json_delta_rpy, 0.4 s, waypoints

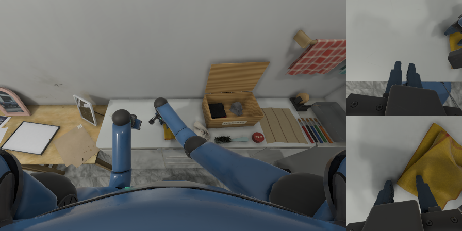R 534 58 20, -4 -6 -100, -61 -79 7, 44. L 456 217 140, 31 0 -95, -17 -98 -6, 14. Base. Head 0 58. Camera 99 0 832, 53 0 -85, 0 -100 0

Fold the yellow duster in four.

{"right": {"position": {"x": 0.3, "y": 0.2, "z": -4.3}, "rotation": {"roll": 0.0, "pitch": 0.0, "yaw": -0.5}}, "left": {"position": {"x": 0.0, "y": -0.1, "z": 0.0}}, "base": {"forward": 0.0, "left": 0.1, "turn_left": 0.0}}
